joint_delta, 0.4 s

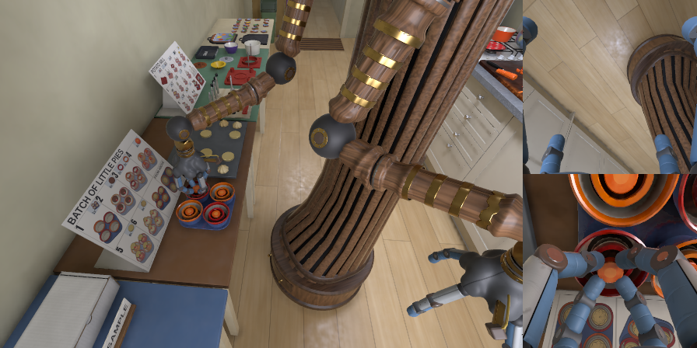R joints -7 11 -8 73 2 -83 -10, 599 -116 61, 0 0 -100, 91 41 0, 26, tips 0 -22 178, 23 0 179, 0 23 178, -22 0 179. L joints -23 26 128 120 -20 -103 53, 110 590 223, 0 0 -100, 97 -25 0, 195, tips 0 110 179, 110 0 179, 0 -110 179, -110 0 179. Torso joints 706. Base. Camera 580 623 841, -23 -66 -72, -94 34 -1

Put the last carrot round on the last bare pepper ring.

R501496500520499484499506t500497500i503500500m500503500r497500500 B500500500
